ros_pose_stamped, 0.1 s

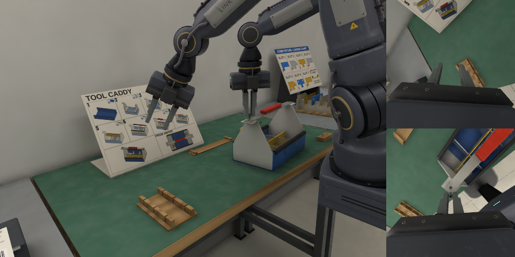R 396 143 1048, 0 0 -100, -62 -79 0, 9. L 478 425 1068, 44 23 -87, -56 -69 -47, 38. Base. Camera -103 781 1253, 74 -60 -30, -65 -76 -6
right_pose: {position: {x: 0.3963, y: 0.1434, z: 1.0480}, orientation: {x: 0.945, y: -0.327, z: 0.001, w: 0.000}}
right_gripper: {position: 0.0094}
left_pose: {position: {x: 0.4780, y: 0.4250, z: 1.0680}, orientation: {x: -0.902, y: 0.346, z: -0.169, w: 0.194}}
left_gripper: {position: 0.0384}
base: {forward: 0.0000, left: 0.0000, turn_left: 0.000}

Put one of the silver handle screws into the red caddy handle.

right_pose: {position: {x: 0.3996, y: 0.1401, z: 1.0462}, orientation: {x: 0.945, y: -0.327, z: 0.001, w: 0.000}}
right_gripper: {position: 0.0000}
left_pose: {position: {x: 0.4777, y: 0.4251, z: 1.0680}, orientation: {x: -0.902, y: 0.346, z: -0.168, w: 0.195}}
